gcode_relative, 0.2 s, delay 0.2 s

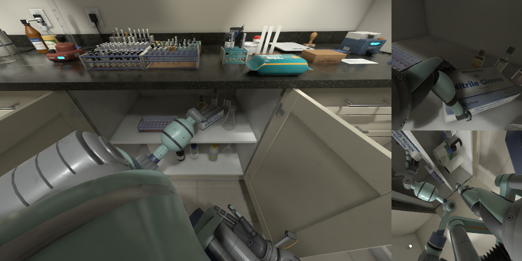R 261 68 60, -31 62 72, 0 76 -65, 29, tips 55 104 74, 27 143 97, 4 154 102, -18 145 97. L 592 518 59, 66 0 -75, -1 -100 -1, 96, tips 16 20 118, 21 -112 121, 4 -112 122, -13 -116 116. Head 45 42. Camera 104 59 558, 52 53 -68, 71 -71 -1

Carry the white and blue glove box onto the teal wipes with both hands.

T1 G91 G1 X0.0 Y0.0 Z0.0 A0.0 B0.0 C0.0 S29.6
T2 G91 G1 X-19.2 Y-28.4 Z-0.1 A0.0 B0.4 C6.2 S96.0
T2 M100 (thumb) -1.9 -0.1 0.0
